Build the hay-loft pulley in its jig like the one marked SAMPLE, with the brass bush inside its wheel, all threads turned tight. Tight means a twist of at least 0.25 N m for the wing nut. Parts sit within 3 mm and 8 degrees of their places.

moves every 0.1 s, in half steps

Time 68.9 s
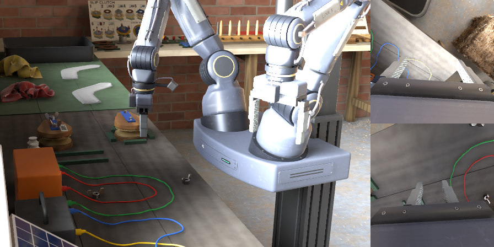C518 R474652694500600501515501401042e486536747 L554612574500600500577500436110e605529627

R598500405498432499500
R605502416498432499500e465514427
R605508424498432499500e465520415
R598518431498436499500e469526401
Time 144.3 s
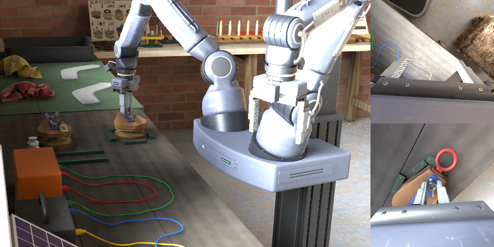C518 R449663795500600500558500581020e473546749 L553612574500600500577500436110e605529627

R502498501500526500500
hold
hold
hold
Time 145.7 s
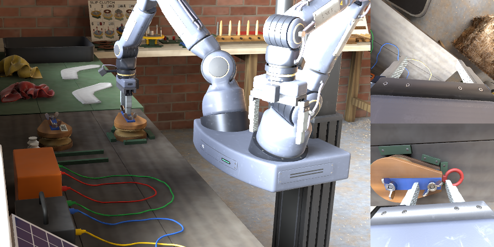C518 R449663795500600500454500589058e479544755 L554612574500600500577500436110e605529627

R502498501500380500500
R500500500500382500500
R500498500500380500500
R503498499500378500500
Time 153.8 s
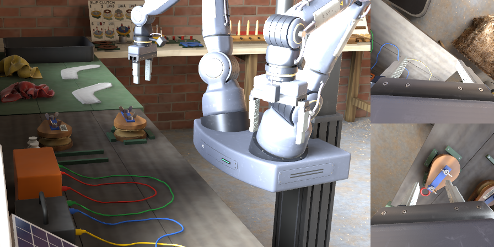C518 R465631782500600499446500416058e521526755 L554612574500600500577500436110e605529627

done
